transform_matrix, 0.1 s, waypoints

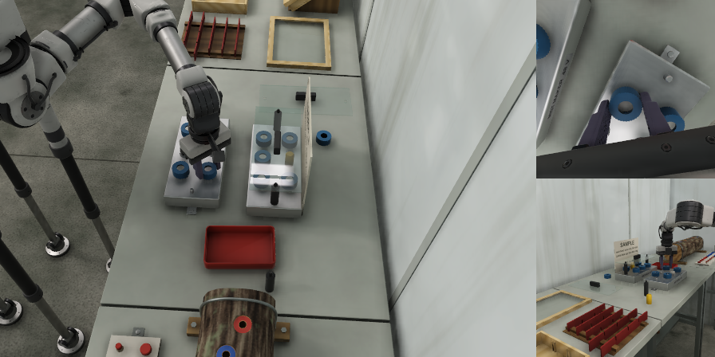R 602 132 67, 0 0 -100, -52 -85 0, 41. Base. Camera 956 -529 968, -18 60 -78, 94 33 4
matrix: 0.853 -0.521 0.002 0.602 -0.521 -0.853 -0.001 0.132 0.002 -0.001 -1.000 0.067; gripper: 0.041
base: 0.000 0.000 0.000

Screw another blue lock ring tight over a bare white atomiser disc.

matrix: 0.687 -0.726 0.002 0.602 -0.726 -0.687 -0.001 0.132 0.002 -0.001 -1.000 0.067; gripper: 0.033
